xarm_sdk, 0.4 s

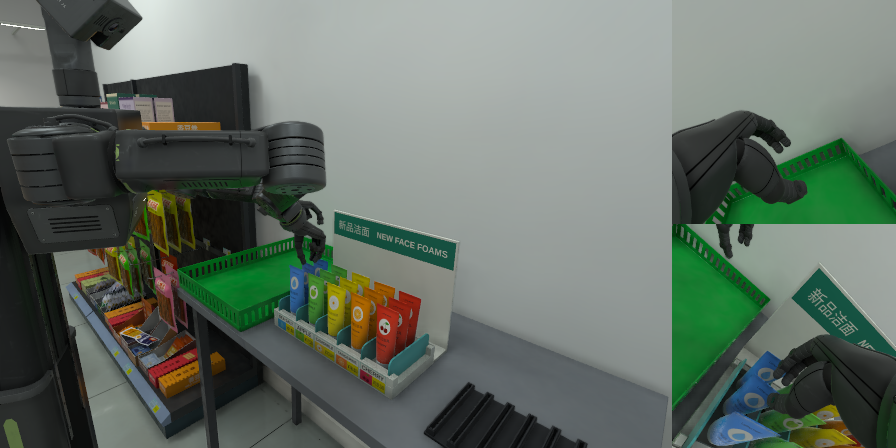R 484 54 182, 0 0 -100, 93 36 0, 17, tips 13 24 104, 20 54 106, 5 54 106, -8 33 55, -18 33 50. L 575 310 188, 43 -10 -90, -78 -53 -32, 43, tips 13 -11 104, 20 -67 106, 6 -67 105, -8 -34 56, -18 -33 50. Base. Camera 253 -796 535, 32 90 -28, 94 -33 1
right.set_servo_cartesian([484.5, 53.6, 181.7, -179.9, 0.1, 111.0])
right.set_gripper_position(179)
right.move_thumb(12.5, 24.4, 104.5)
right.move_index(19.9, 54.0, 105.8)
right.move_middle(5.0, 54.0, 105.7)
right.move_ring(-8.0, 33.5, 54.9)
right.move_little(-18.2, 32.6, 49.6)
left.set_servo_cartesian([575.1, 310.0, 188.0, -160.4, -17.8, -61.9])
left.set_gripper_position(458)
left.move_thumb(13.0, -11.0, 104.3)
left.move_index(19.5, -67.2, 105.6)
left.move_middle(5.7, -67.0, 105.0)
left.move_ring(-8.0, -33.7, 55.8)
left.move_little(-17.9, -32.9, 50.3)
base.move(0.0, 0.0, 0.0)

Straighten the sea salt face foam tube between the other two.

right.set_servo_cartesian([483.0, 54.5, 158.7, -179.9, 0.2, 110.7])
right.move_thumb(12.7, 24.9, 104.7)
right.move_index(19.9, 53.9, 105.9)
right.move_ring(-8.0, 33.6, 54.2)
right.move_little(-18.1, 32.8, 49.4)
left.set_servo_cartesian([575.2, 309.2, 188.2, -160.3, -17.7, -61.9])
left.set_gripper_position(459)
left.move_thumb(13.1, -10.6, 104.3)
left.move_index(19.5, -67.0, 105.6)
left.move_middle(5.6, -66.5, 105.0)
left.move_ring(-8.0, -33.8, 54.9)
left.move_little(-18.0, -33.2, 50.0)
base.move(0.1, 0.1, 0.0)
